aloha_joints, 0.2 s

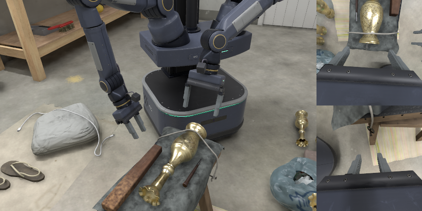R joints 56 56 -5 111 92 22 -11, 314 -382 281, 36 29 -88, 62 -78 0, 41. L joints -18 77 35 86 98 -43 44, 445 -192 427, 21 -27 -94, -78 -62 0, 100. Torso joints 141. Camera 1092 -557 934, -79 26 -56, 34 94 -4
[-0.307, 1.339, 0.611, 1.496, 1.718, -0.752, 0.763, 0.91, 0.981, 0.980, -0.090, 1.945, 1.611, 0.376, -0.190, 0.37, 0.141]

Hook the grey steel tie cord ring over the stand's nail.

[-0.300, 1.276, 0.646, 1.535, 1.764, -0.791, 0.744, 0.91, 0.980, 0.980, -0.090, 1.945, 1.611, 0.375, -0.190, 0.37, 0.141]
